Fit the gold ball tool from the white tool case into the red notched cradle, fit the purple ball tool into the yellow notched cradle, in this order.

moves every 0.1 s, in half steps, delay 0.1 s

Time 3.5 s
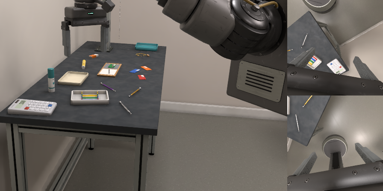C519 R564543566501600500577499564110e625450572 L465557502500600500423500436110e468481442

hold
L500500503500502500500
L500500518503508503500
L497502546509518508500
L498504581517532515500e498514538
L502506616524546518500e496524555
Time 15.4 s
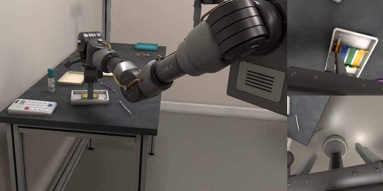C519 R564543566500600500577499564110e625450572 L461615559500600500485500599004e506576498

hold
hold
L500500500500500500510
L500500500500500500505
L500488500
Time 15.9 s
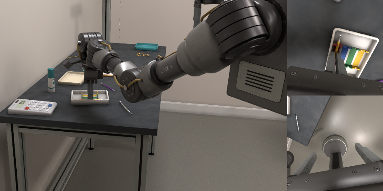C519 R564543566500600500577499564110e625450572 L461615559500600500485500599014e506576498

L500466500
L504444511500510506500
L511434533499524513500
L517442560500542521533
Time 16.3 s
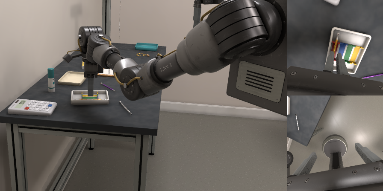C519 R564543565501600501577499564110e625450572 L462606562496600500492499600009e506573501

L521468579500554527500
L524488591503562532500
L526496595508564534500
L527496596512566532500
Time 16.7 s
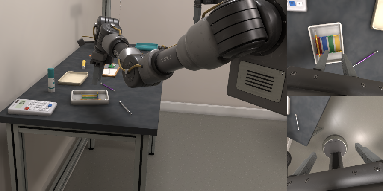C519 R564543566500600500577499564110e625450572 L466602578477597507531501595042e508567506

L527496596516566530500
L529500595519564527500e507500504
L528504592521562524500
L525512578521552519500
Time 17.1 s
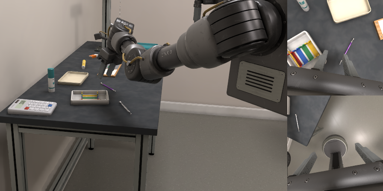C519 R564543566500600500577499564110e625450572 L472602597467590529568501573042e509565508

L518520556518540513500
L509522529510522506500
L504514511
hold
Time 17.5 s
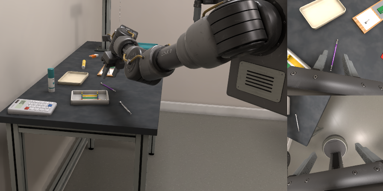C519 R564543566500600500577499564110e625450572 L474605604468585542580501559042e509565507

hold
hold
L498518499500502500482
L497534500
L497544500
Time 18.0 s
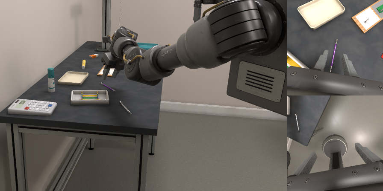C519 R564543566500600500577499564110e625450572 L474608605469585542581500559025e509566507

L499540502
L500534500
L500524500
L500514500
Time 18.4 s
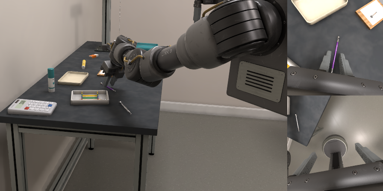C519 R564543566500600500577499564110e625450572 L474615605469585543581500559024e509566507

L501508498
hold
hold
L500500500
L500500500500502500476
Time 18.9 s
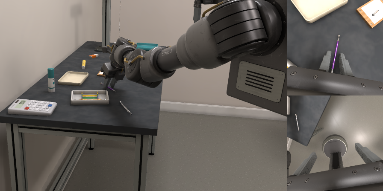C519 R564543566500600500577499564110e625450572 L474616605469585542581500559024e509567507

hold
hold
hold
L500500500
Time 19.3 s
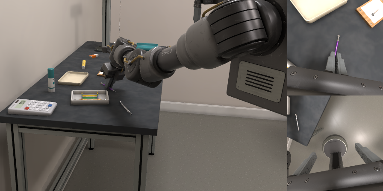C519 R564543566500600500577499564110e625450572 L474616605469585543582500558004e509567507

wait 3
L500480500
L500456497500496500500
L492430485500484500500
L485424471500468500500
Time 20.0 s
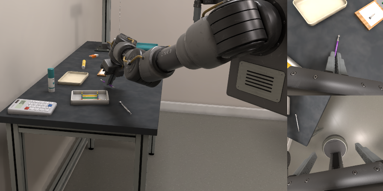C519 R564543566500600500577499564110e625450572 L474609604468585542579500561004e508566506

L475442456500452500500
L471470445500438500500
L466492438500432500500
L466498436500430500500
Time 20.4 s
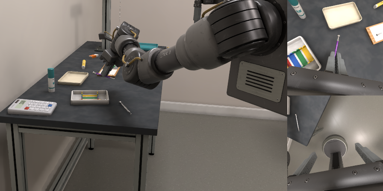C519 R564543566500600500577499564110e625450572 L468601594455585527551500586004e507568504

L466500436500430500500
L466502436499430502500
L468512437499430502500
L472524444497438500500
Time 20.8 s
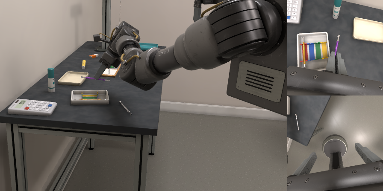C519 R564543566500600500577499564110e625450572 L462602582447585504507500600004e505567504

L482534460500456500500
L490536478500476500500
L498526490
L500510497
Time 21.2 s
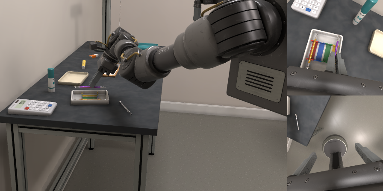C519 R564543566500600500577499564110e625450572 L459608576448585492485500599004e505566505

hold
hold
L497508500
L497516500
L497520500
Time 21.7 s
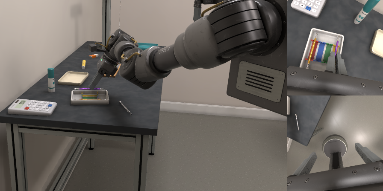C519 R564543566500600500577499564110e625450572 L459610576448585492486500599004e506566505

L500518500
L500514500
L502512501
L500510500
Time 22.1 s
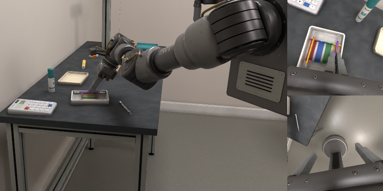C519 R564543566500600500577499564110e625450572 L459613576448585492486500599004e506567505

L500508500
L500504500
hold
hold
hold
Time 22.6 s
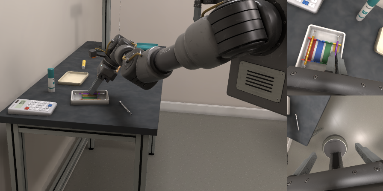C519 R564543566500600500577499564110e625450572 L459614576448585492486500599004e506567505

L500502500500500500510
L500502500500500500505
L500498500
L500482500
L500456500
L501426496501500496500
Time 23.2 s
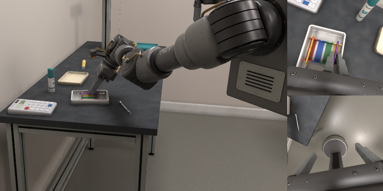C519 R564543566501600500577499564110e625450572 L459612576448585492486500599009e506566505

L505414491501500490500
L504438493
L503474497
hold
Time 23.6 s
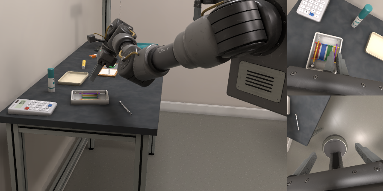C519 R564543565500600500577499564110e625450572 L459599575451587493486500599009e504564505

Le496486505
hold
Le495476509
Le495472512
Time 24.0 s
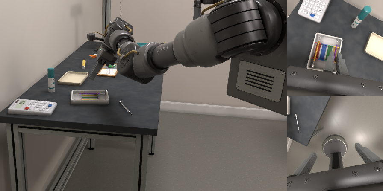C519 R564543566500600500577499564110e625450572 L459599575451587493486500599009e503562506

Le495466514
Le495464514
Le492458515
L500496500501500498540e494450516
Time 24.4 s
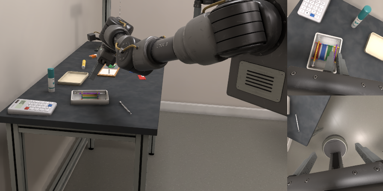C519 R564543566501600500577499564110e625450572 L459599575451587493486500599009e502555508

L506478490501500487540e492450515
L514454478503500473540e489458509
L521440470505500464540e495462509
L522440469505498464540
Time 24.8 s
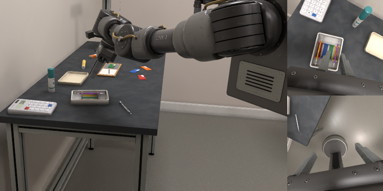C519 R564543566500600500577499564110e625450572 L461593573461592495486500599041e501546510

L518452476502498470540
L513464485501500477540e485444502
L509480492499500486532
L504492495500500494500
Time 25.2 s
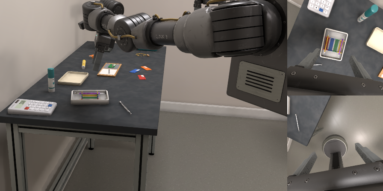C519 R564543566500600500577499564110e625450572 L464584569478598497486500599099e498537511

hold
hold
hold
hold
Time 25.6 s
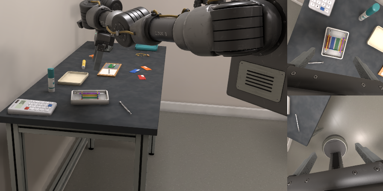C519 R564543566500600500577499564110e625450572 L464584569479598497486500599109e498537511

hold
hold
hold
hold
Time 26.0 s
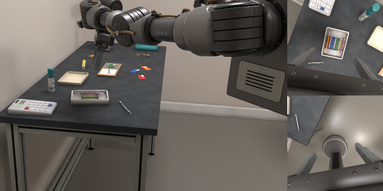C519 R564543566500600500577499564110e625450572 L465584569479598497486500599109e498537511

hold
hold
hold
hold
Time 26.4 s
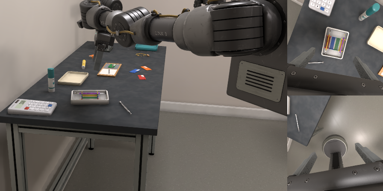C519 R564543566500600500577499564110e625450572 L465584569479598497486500599109e498537511

done
